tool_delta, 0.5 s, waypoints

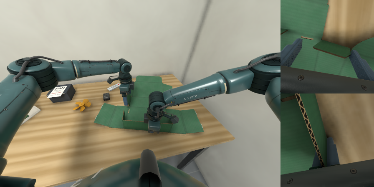R 61 456 252, -1 100 2, -9 2 -100, 3. L -79 400 438, 0 100 2, 9 -2 100, 98. Base. Head 4 40. Camera 472, 0 64 77, 100 0 0

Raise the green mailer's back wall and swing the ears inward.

R502499515499500500498 L500477486502500500499 B500500500
